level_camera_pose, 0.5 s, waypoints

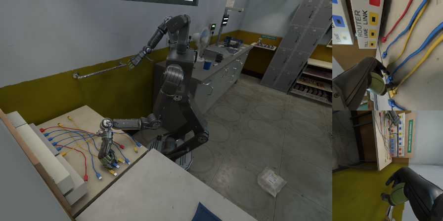R -273 516 1279, -66 73 15, -22 1 -98, 13, tips 15 27 125, 15 67 125, 6 44 74, -10 40 66, -22 39 59. L -225 751 489, 61 74 -30, 43 2 90, 12, tips 14 -28 124, 15 -66 126, 6 -44 75, -10 -40 66, -22 -39 60. Base. Camera 763, 5 59 80, 100 -9 0
R432629570434573515478501402013t500500500i500500500m500500500r500500500l500500500 L444688372561574470543502590012t500500500i500500500m500500500r500500500l500500500 B500500500

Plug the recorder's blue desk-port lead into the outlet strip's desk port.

R432629569434573516478501402013 L446687372558574466550501587013t504501500i500498500
